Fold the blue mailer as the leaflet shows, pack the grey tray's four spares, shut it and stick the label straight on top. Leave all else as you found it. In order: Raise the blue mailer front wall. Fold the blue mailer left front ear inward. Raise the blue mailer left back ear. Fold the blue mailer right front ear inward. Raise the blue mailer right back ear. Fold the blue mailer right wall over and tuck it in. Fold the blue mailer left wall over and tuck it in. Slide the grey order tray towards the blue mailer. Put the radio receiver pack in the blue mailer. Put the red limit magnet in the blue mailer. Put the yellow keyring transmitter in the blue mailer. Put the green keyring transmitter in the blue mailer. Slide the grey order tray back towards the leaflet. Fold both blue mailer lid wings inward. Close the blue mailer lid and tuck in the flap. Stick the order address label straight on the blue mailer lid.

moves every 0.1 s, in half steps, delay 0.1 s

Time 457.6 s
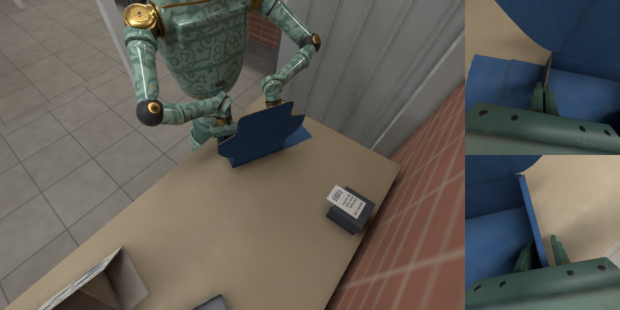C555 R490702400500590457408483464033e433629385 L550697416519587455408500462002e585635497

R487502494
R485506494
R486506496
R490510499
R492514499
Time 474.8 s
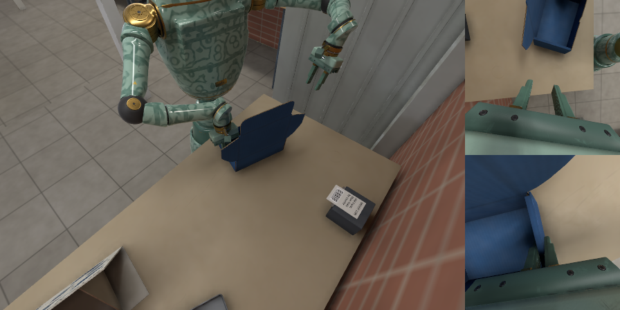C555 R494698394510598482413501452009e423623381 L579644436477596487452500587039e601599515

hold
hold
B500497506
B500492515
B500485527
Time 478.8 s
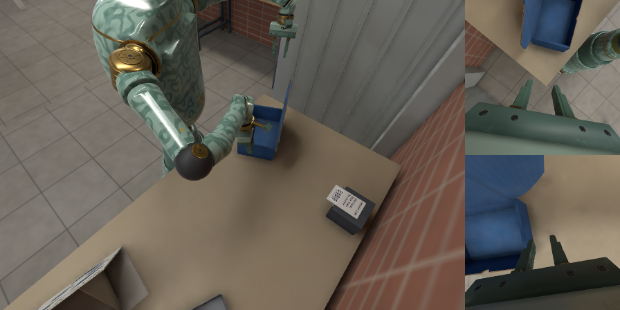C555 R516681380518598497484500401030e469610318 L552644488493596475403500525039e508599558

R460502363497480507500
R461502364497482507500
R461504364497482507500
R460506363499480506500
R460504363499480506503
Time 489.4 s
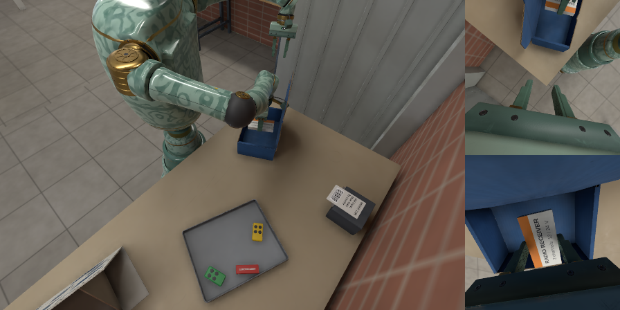C555 R530686424499600499479499402056e505605361 L552644488494597475403500524039e508599558

R502588499501502497500
R501572497
R499546496
R499522496500500500512
hold
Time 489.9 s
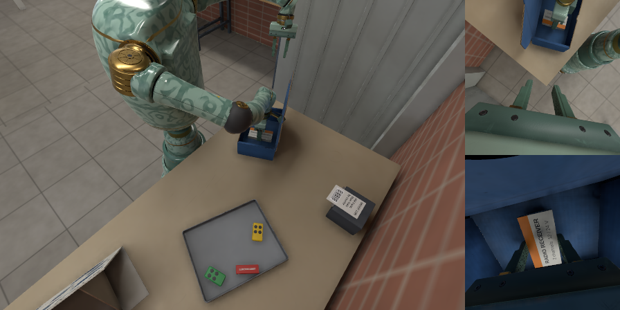C555 R531706426500600500476500403056e503619367 L551644488494597475403500525039e508599558

hold
hold
hold
R497446499
R496394498
R493380486
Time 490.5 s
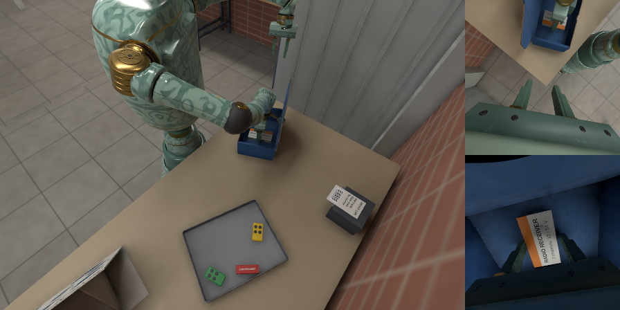C555 R531699425500600500476500403068e504612364 L552644488493596475403500525039e508599558

R484402465500498500500
R474436430500496500500
R465464398500494500497
R456484375499494503500
R453492367499492503500
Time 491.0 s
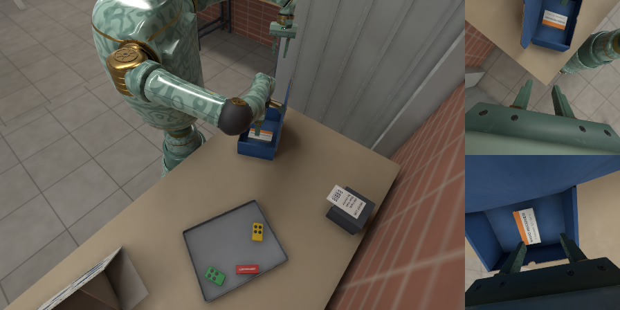C555 R525681409501600500479501402065e497601342 L552644488493596475403500525039e508599558

R455494366498492501500
R456496365498492501495
R461498364498494501500
R466500361498494501500
R469502362498492501500
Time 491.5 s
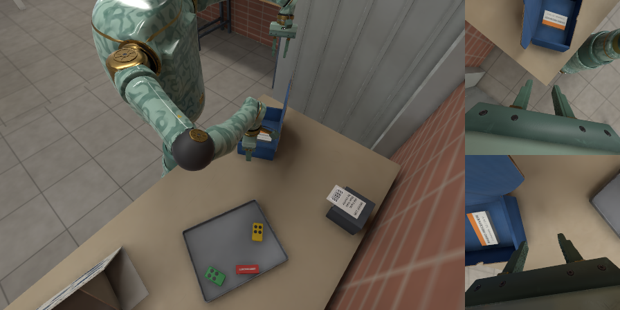C555 R515680374501600500485501401060e472598317 L551644487494596475403500524039e508599558

R470502361499492503495
R472502359498492501500
R473502361498494501497
R471504362498494501500
R471502362498492501500
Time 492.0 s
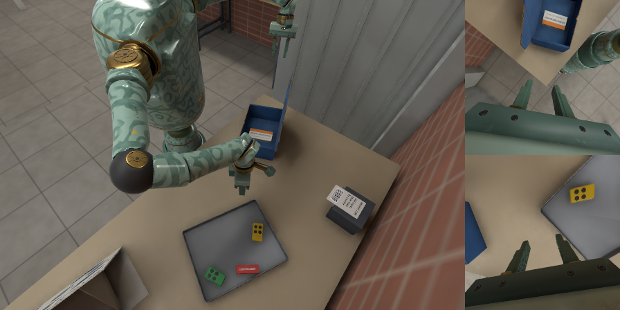C555 R508680338500600501492501400052e446597308 L551644487494596475403500524039e508599558

R473502361498492501500
R474506365498494501495
R475516367499494498500
R474528370499492498495
R475542374498492501500
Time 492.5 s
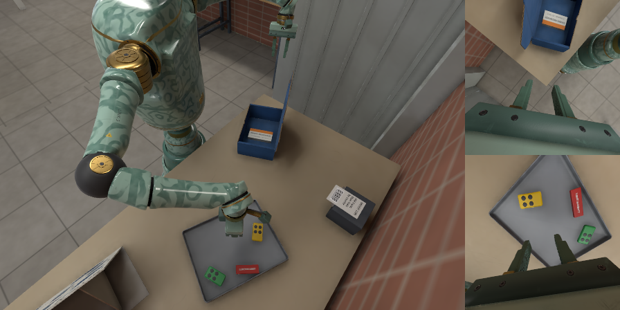C555 R502682306500600501498501400047e436597306 L551644488494596475403500524039e508599558

R478550387498492501500e529510504
R488534429
hold
R499500498
hold
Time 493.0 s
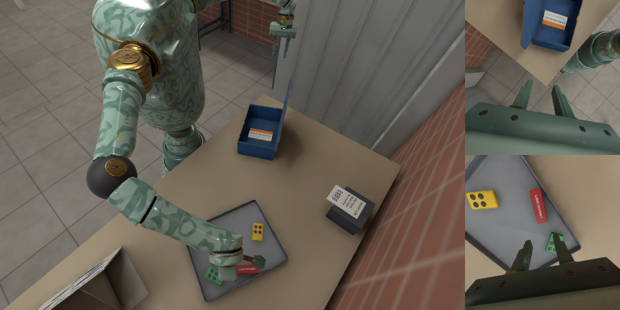C555 R498691283500600501503501400042e441599307 L552644487494597475403500524039e508599558

R506504501
R527526496
R549550493
R545562496
R529562500
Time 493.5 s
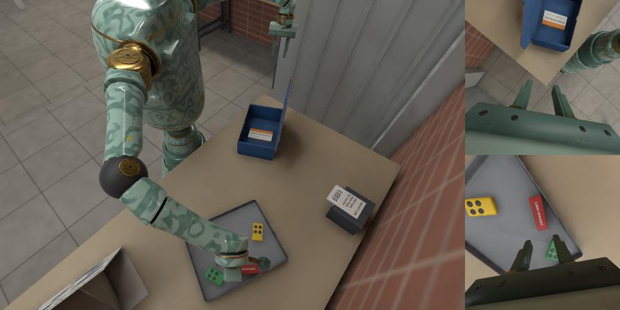C555 R504698282500600501503501400042e452605310 L551644488494597475403500524039e508599558

R512544499
R503526501499500498469
hold
R501504502
R500506500
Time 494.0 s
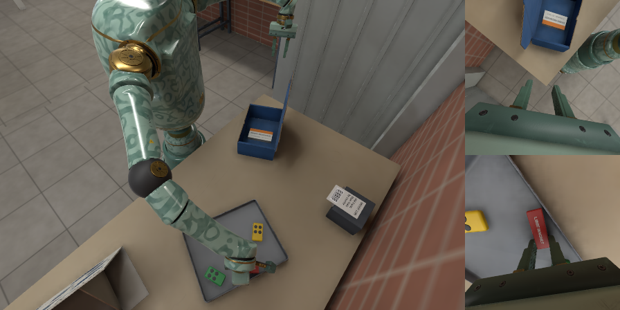C555 R507706282500600500503500400025e456609312 L551644488494597475403500525039e508599558

hold
hold
R503468508
R504430519500502500500
R510408546500504500500
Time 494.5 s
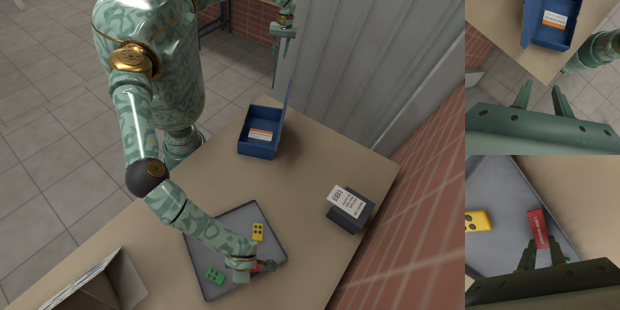C555 R507700283500600500503500400025e452605310 L552644487493597475403500525039e508599558

R514408578500506500500
R522422599500508500500
R525438611501508502500e495472496
R527462622501508502500e513480501
R530478630503508501500e528490505
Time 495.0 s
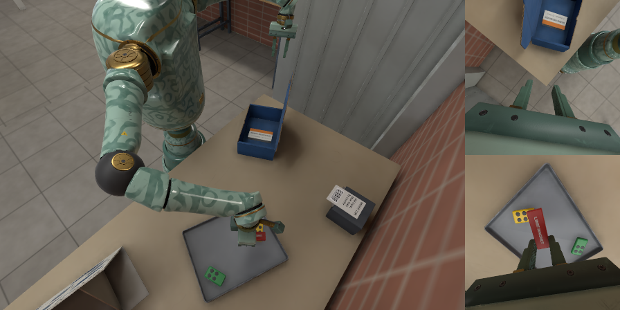C555 R513682309500600499496499400025e447596308 L551644487494597475403500524039e508599558

R529488635503508501500e543496510
R530492637500508500500e556496515
R527494636500508500500e564494519
R523496637502508499500
R511496637502506499500
